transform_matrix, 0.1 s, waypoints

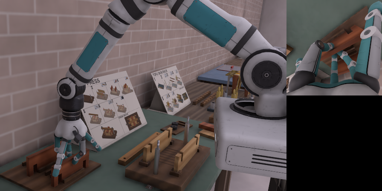R 613 -57 72, 0 0 -100, 96 -30 0, 9, tips 0 -14 145, 107 -35 135, 6 10 145, -6 10 146, -107 -35 134. Base. Camera 216 804 563, 18 -95 -26, -98 -21 7
matrix: 0.296 0.955 0.000 0.613 0.955 -0.296 -0.004 -0.057 -0.004 0.001 -1.000 0.072; gripper: 0.009; thumb: 0.000 -0.014 0.145; index: 0.107 -0.035 0.135; middle: 0.006 0.010 0.145; ring: -0.006 0.010 0.146; little: -0.107 -0.035 0.134
base: 0.000 0.000 0.000

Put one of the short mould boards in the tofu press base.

matrix: 0.296 0.955 0.000 0.613 0.955 -0.296 -0.004 -0.057 -0.004 0.001 -1.000 0.087; gripper: 0.010; thumb: 0.000 0.014 0.124; index: 0.102 -0.033 0.139; middle: -0.007 -0.010 0.128; ring: 0.007 -0.012 0.127; little: -0.101 -0.033 0.139
base: 0.001 0.000 0.001
